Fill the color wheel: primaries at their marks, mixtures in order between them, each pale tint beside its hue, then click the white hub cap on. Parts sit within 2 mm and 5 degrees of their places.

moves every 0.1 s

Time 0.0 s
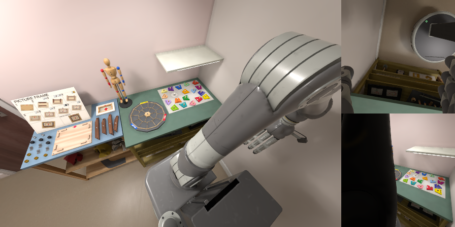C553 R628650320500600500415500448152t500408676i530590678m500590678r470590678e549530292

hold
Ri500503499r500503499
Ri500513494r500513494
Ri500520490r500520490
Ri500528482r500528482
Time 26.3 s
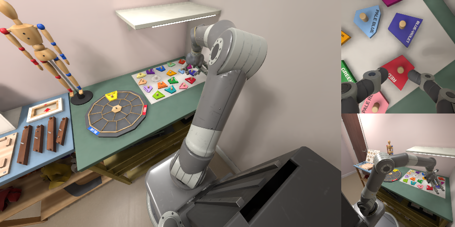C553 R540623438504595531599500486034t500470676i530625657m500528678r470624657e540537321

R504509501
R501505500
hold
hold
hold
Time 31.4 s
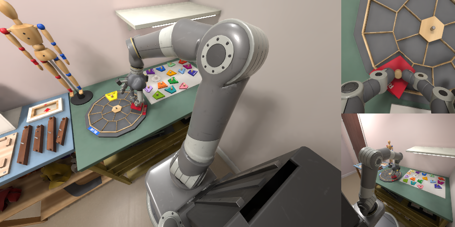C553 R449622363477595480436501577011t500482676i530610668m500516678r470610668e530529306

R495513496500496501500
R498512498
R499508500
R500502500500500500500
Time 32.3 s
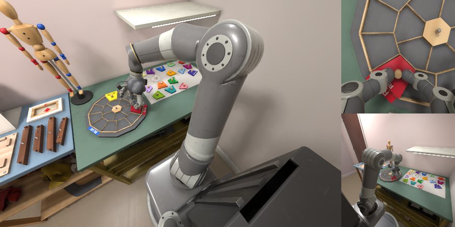C553 R448627362477595479434500575011t500482676i530610668m500516678r470610668e530530310

R500505500
R500505500
R500504500
R500503500
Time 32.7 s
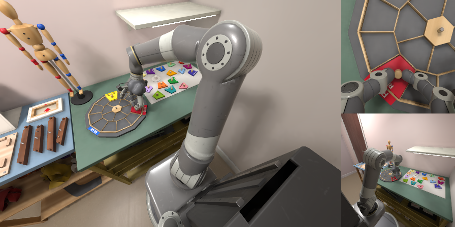C553 R448629362477595479433500575011t500482676i530610668m500516678r470610668e531531311

hold
hold
hold
R500500500t500502499m500497499
R500501500t500501500m500500501
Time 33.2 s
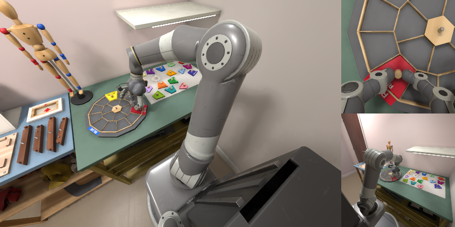C553 R448629362477595479433500575011t500482676i530610668m500516678r470610668e531531311

Rt500498500m500502500
R500499500t500497500m500503500
R500498500t500495500m500504499
R500496500t500492500i500504497m500508500r500504497
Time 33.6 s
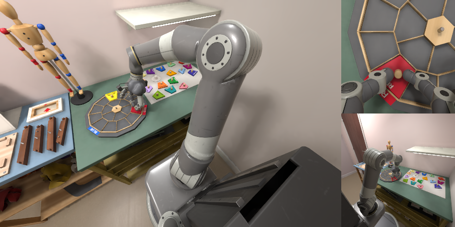C553 R448629362477595479434500575016t500479676i530610668m500519678r470610668e531531311

R500492500t500491500i500509493m500509500r500509494
R501489500i500511492m500507500r500511492
R504485502500502500500i500509493r500510493
R508483505500505500500i500507495r500506495e501497488
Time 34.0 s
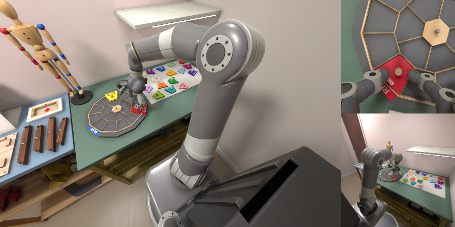C553 R449624363477595479435500576033t500471676i530620661m500527678r470620661e530529308

R514485510499510502500r500504496
R521490515498514503500
R526494520498518503500i500501499
R529498526498522504500
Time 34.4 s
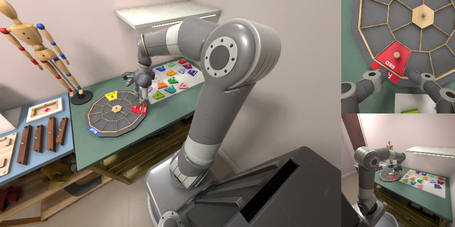C553 R457619369469594484452500587034t500471676i530624657m500528678r470624657e531528301

R531500532499525505500
R531501537499527506500
R529501540500527506500
R527501544501527506500e512503506
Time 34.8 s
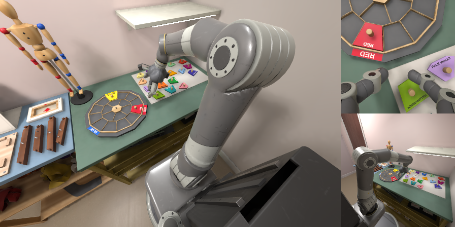C553 R471619385457590497490499599034t500471676i530623659m500528678r470624657e533528299

R522501547502527506500e513504510
R519501550502528505500e510505512
R516501553503528505500
R513501556504527505500
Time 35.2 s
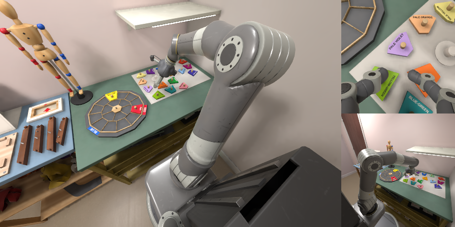C553 R479619405453587515527498596034t500471676i530623659m500528678r470624657e539530305

R510501560505527504500
R507501562505528504500
R503501562505526504500
R500501561506525503500
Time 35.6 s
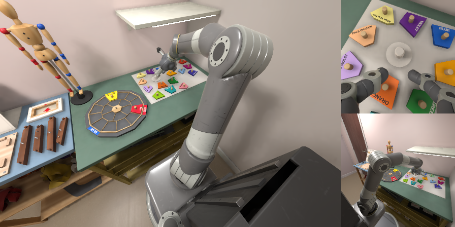C553 R483620432458583537564498577034t500470676i530623659m500528678r470624657e538535317

R497500559506523502500
R495499555506521501500e480512529
R495501552505519501500
R494503546505517501500
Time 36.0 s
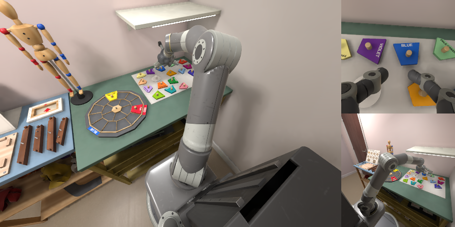C553 R483621461472578556588496548034t500470676i530623659m500528678r470624657e529541331

R493504538505514500500
R493506527504509500500
R496508518503506500500
R498509510
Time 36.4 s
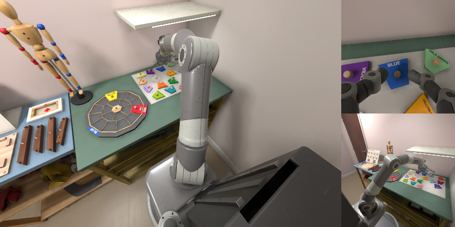C553 R482624474481576563594495534034t500470676i530623659m500528678r470624657e521546339

R497507504501501500500
R499503501
hold
hold
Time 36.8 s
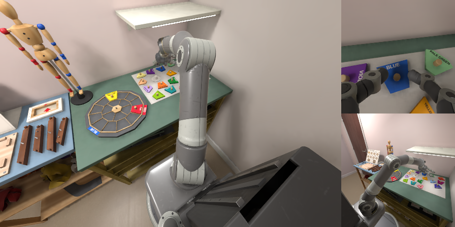C553 R481626475482575563594495533034t500470676i530623659m500528678r470624657e520547340

hold
R499505500t500505500m500495500
R499510499
R500512500t500505500m500495500
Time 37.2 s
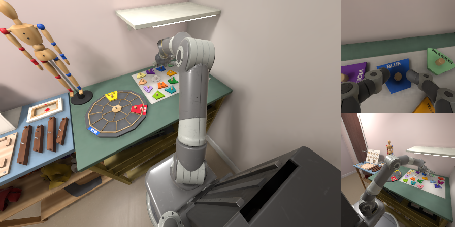C553 R481629475482575563594495533027t500474676i530623659m500524678r470624657e520547340

R501511500t500505500m500495500
R500508500t500505500m500495500
R500505500t500505500m500495500
R500502500499501500500t500505500m500495500
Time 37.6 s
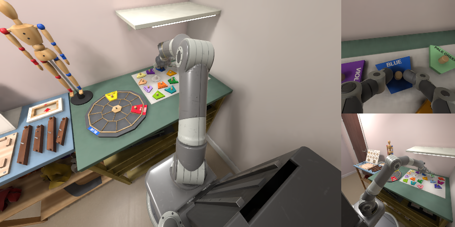C553 R481632475482575563594495533016t500479676i530623659m500519678r470624657e519548341

R501501500t500505500m500495500
R500502500500500500500t500505500m500495500
R500503499t500501499m500498499
R500503500t500503499i500499500m500495498r500498502
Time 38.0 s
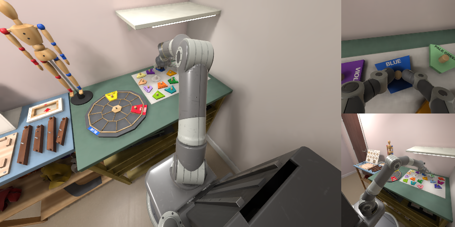C553 R481632475482575563595495532012t500482676i530623659m500517679r470624657e519548341

R500503500t500502499i500497503r500496504
Rt500503499i500496503m500494498r500495505
Ri500498502r500493506
R500502500i500498502r500492506
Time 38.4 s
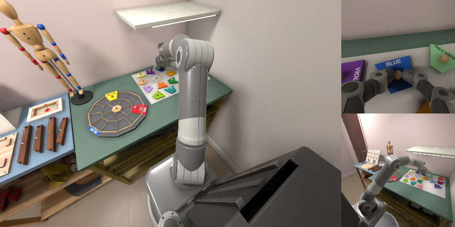C553 R481632475482575563595495532011t500482676i530618663m500516678r470620661e519548341

R500496500i500496503
R500490499i500498502m500494498r500494504
R497483495500498500500
R494481489500495500500
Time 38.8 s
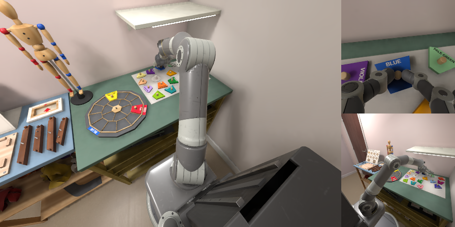C553 R480628474481575563594496533011t500482676i530613667m500516678r470612667e520547340

R491485481500492500500
R485489472500489500500e516488483
R480492463500485500500e521488480
R477495456500482500500e523488479
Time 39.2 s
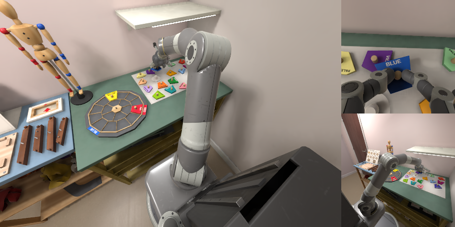C553 R474623462471575559587495548011t500482676i530614666m500516678r470611667e526541332

R473497450500479500500r500498501
R471498447499477500500
R471499446499477500500
R470499446499477500500
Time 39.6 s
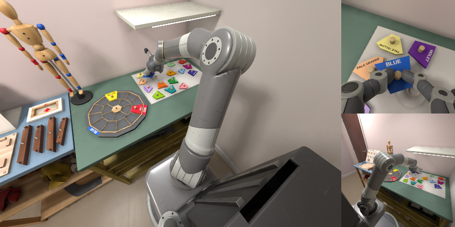C553 R460622436453575546564494577011t500482676i530614666m500516678r470609668e535537323

R470499445499477501500e524501490
R470499446499477501500e524503494
R470499446499476501500
R469499446499476500500
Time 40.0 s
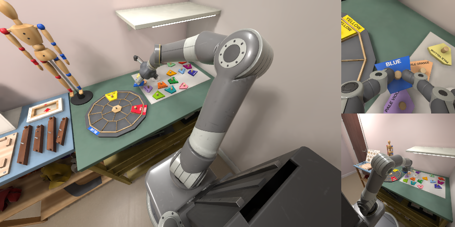C553 R446621411440575527534494594011t500482676i530614666m500516678r470609668e544537318

R469498446499477500500
R469498445499477501500
R469499446499476501500
R469499446499476500500e506510515
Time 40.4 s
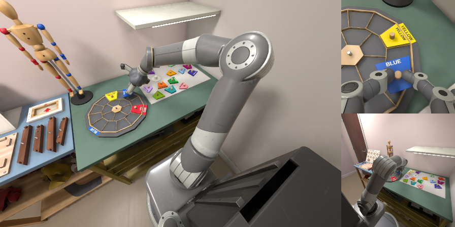C553 R432621387434575504500494600011t500482676i530614666m500516678r470609668e548538319

R468499445498477500500
R469498446499477500500
R469498447499477500500
R469498447499478500500
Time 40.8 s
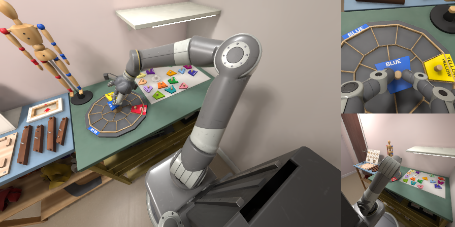C553 R421620365437576484469495595011t500482676i530614666m500516678r470609668e546542326

R470499450499479501500
R473500454499480501500
R478502463500484500500
R483504471500488500500
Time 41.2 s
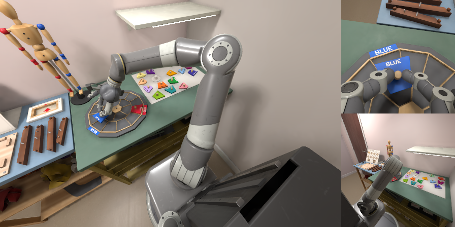C553 R408620342445576465441494581011t500482676i530614666m500516678r470609668e538544334

R489508480499492500500
R492511487500494500500
R495512493500497501500
R498512497
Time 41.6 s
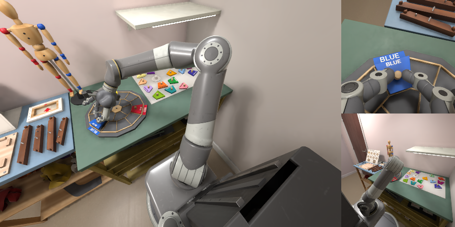C553 R405625337447575460435495576011t500482676i530614666m500516678r470609668e533547338

R501508499500500500500
hold
R500500500500500500500
hold
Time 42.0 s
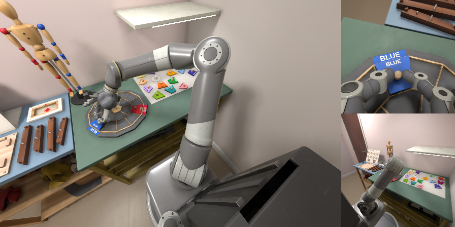C553 R405627337447575460435495576011t500482676i530614666m500516678r470609668e533547339

hold
R501502501498500501500
R501503501497499501500e504510510
R501504502
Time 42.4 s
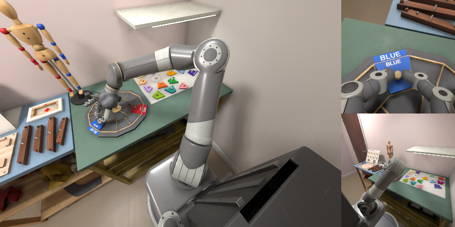C553 R405628337447573458435496576011t500482676i530614666m500516678r470609668e534549341

R500504500
R500504500
R500503500
R500502500
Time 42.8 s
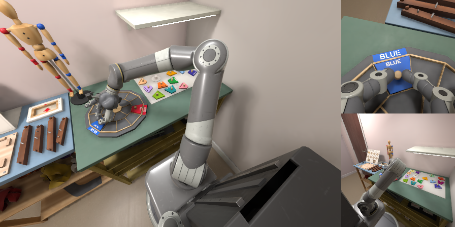C553 R405629337447574458435496576011t500482676i530614666m500516678r470609668e534550342

hold
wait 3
Rm500495498
R500500500t500501500i500501500m500498500
Rt500499500m500501500
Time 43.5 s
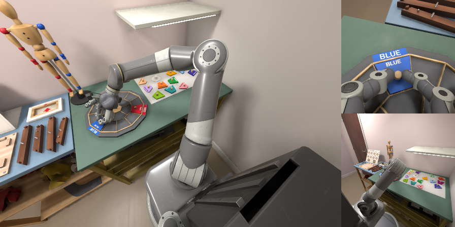C553 R405629337447574458435496576011t500482676i530614666m500516678r470609668e534550342

R500499500t500498500m500502500
R500498500t500496500i500501500m500504500
R500496500t500495500m500505500
R500492500t500491500i500504497m500510500r500507495
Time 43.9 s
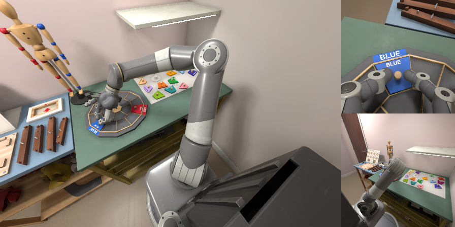C553 R405628337447574458435496576020t500478676i530615665m500521679r470609668e534550342

R501489500500501500500t500492500i500506495r500511493
R503486504500503500500i500506495r500511492
R507483509500505500500i500505495r500509493
R514485516500508500500i500505496
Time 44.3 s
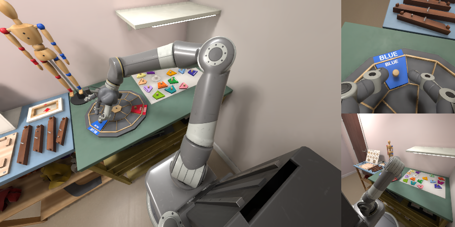C553 R407622339445574461438496578033t500471676i530619662m500528679r470619662e536547338

R520489524500512499500
R527493532500517499500i500503497r500505496
R531497537500521499500i500505496r500505496
R535499542500523499500i500505496e523489470
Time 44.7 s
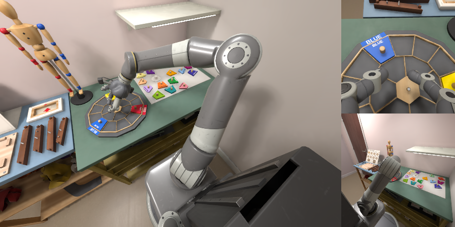C553 R418619354438574476460496592034t500471676i530619662m500528679r470623658e546542327

R537501545500525499500i500505496e518490470
R539502547500526498500i500503497
R538501546500525498500i500501499
R537501546499525498500i500501499
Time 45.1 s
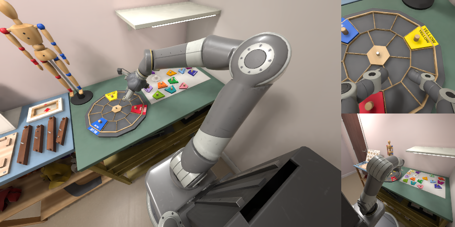C553 R437619377435576503502498600034t500471676i530622659m500528679r470623658e551537313

R537501547499526499500i500503497
R537500547500526499500
R537501547500525498500
R537501547500525498500
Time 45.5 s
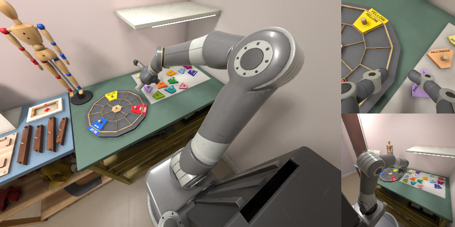C553 R454620399442577526541499591034t500471676i530622659m500528679r470623658e547532305

R536501547500526498500
R536500547499526499500
R535500547499526499500
R534500546500525498500e483499510
